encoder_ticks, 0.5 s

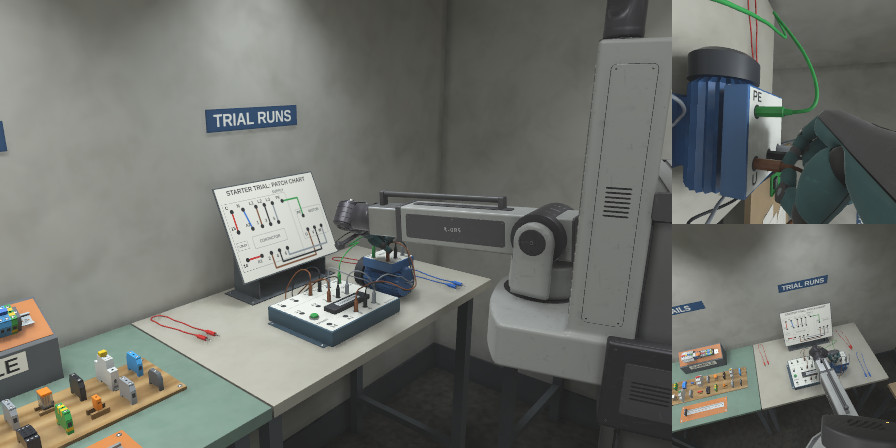R joints 14 85 76 -57 -95 43, 497 -292 156, -65 -26 -71, 31 -95 7, 0, tips 15 44 101, 20 53 101, 7 33 72, -8 29 65, -18 31 58. Torso joints 704. Base. Camera -13 1204 667, 41 -87 -26, -91 -42 -1
2211,3020,76,1395,964,2537,0,15,44,101,20,53,101,7,33,72,-8,29,65,-18,31,58,704,0,0,2048

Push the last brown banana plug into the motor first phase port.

2211,3023,74,1393,961,2524,11,18,27,105,17,68,105,6,38,89,-9,31,78,-18,32,70,704,0,0,2048
